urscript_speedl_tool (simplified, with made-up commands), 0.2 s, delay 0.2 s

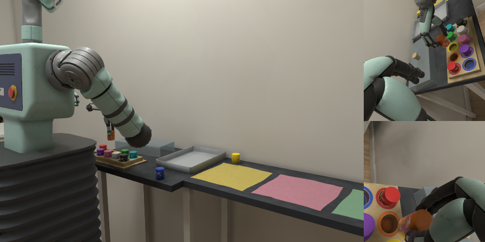R -322 313 1448, 1 100 -1, -10 1 100, 26, tips 12 19 104, 18 57 105, 3 59 105. L -541 196 1549, 0 100 0, -99 0 10, 81, tips 13 10 103, 18 -89 104, 3 -90 105. Base. Camera 429, 0 18 98, 100 2 0

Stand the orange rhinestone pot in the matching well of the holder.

right: speedl(in_tool([0.002, 0.003, 0.096, 0.00, 0.00, 0.00]), a=5)
right: rq_move(219)
right: set_thumb([0.000, 0.000, 0.000])
right: set_index([0.000, 0.000, 0.000])
right: set_middle([0.000, 0.000, 0.000])
left: speedl(in_tool([0.000, 0.000, 0.000, 0.00, 0.00, 0.00]), a=5)
left: rq_move(0)
left: set_thumb([0.000, 0.000, 0.000])
left: set_index([0.000, 0.000, 0.000])
left: set_middle([0.000, 0.000, 0.000])
set_base([0.000, 0.000, 0.00])
